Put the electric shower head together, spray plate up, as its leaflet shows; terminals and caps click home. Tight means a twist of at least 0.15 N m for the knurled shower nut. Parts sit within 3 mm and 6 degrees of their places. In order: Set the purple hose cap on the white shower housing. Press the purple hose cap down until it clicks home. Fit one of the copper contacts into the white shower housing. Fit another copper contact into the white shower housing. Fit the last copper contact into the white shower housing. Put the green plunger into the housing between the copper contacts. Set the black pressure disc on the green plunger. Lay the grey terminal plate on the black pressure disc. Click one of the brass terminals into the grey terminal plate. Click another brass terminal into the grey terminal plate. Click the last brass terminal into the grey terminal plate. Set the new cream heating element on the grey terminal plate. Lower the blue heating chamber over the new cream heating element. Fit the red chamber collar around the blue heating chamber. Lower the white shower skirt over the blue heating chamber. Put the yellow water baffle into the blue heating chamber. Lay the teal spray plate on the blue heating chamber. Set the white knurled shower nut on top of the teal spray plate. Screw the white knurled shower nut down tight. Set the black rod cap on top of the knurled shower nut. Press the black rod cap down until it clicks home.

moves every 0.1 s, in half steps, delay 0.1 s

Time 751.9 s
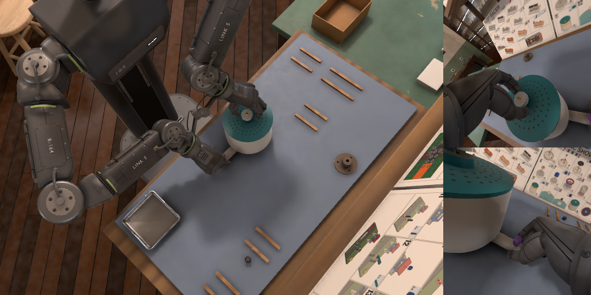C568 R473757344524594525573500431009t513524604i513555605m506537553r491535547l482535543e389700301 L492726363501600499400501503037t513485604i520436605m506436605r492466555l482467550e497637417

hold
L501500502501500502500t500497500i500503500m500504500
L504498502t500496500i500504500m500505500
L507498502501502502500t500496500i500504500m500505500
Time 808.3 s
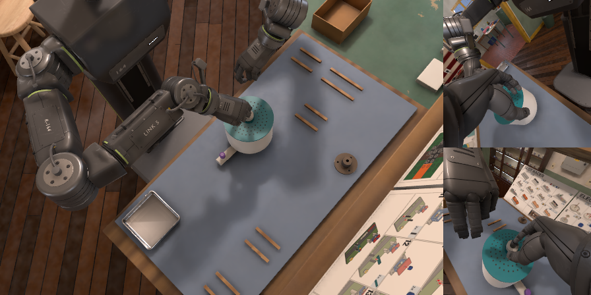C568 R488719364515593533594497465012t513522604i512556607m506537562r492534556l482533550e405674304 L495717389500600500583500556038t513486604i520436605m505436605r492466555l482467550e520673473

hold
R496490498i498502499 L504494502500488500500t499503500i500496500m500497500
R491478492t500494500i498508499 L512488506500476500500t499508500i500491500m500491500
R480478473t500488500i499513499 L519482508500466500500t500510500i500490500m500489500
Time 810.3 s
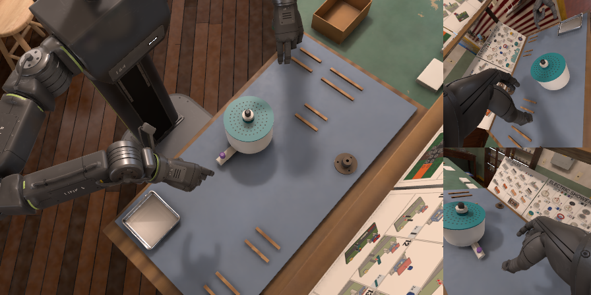C568 R462717324515593533594498465041t512503604i512575606m505537562r492534556l482533550e360677299 L515702396500600500486500599060t513497604i520425606m505424606r492466555l482467550e511673492

hold
hold
hold
hold
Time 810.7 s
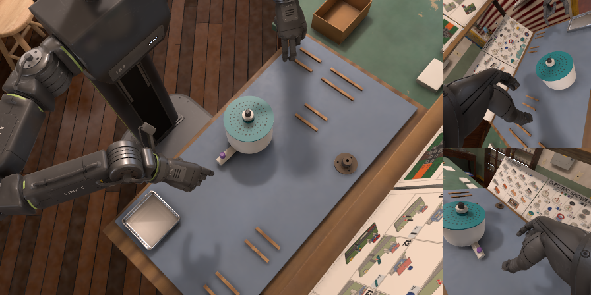C568 R462717324515593533594498465041t512503604i512575606m505537562r492534556l482533550e360677299 L516701396500600500479500598060t513497604i520425606m505424606r492466555l482467550e511673492

hold
hold
hold
hold
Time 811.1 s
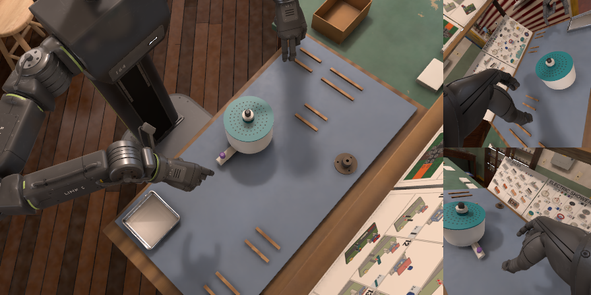C568 R462717324515593533594498465041t512503604i512575606m505537562r492534556l482533550e360677299 L516701396500600500480500598060t513497604i520425606m505424606r492466555l482467550e511673492

hold
hold
hold
hold
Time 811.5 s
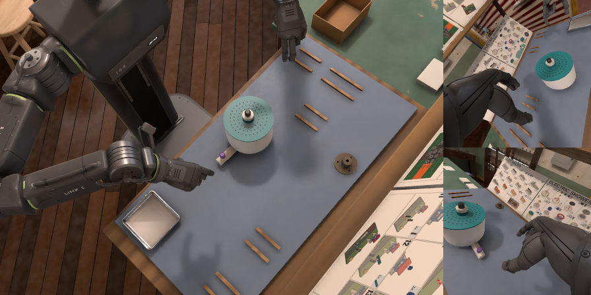C568 R462717324515593533594498465041t512503604i512575606m505537562r492534556l482533550e360677299 L516701396500600500480500598060t513497604i520425606m505424606r492466555l482467550e511673492

done
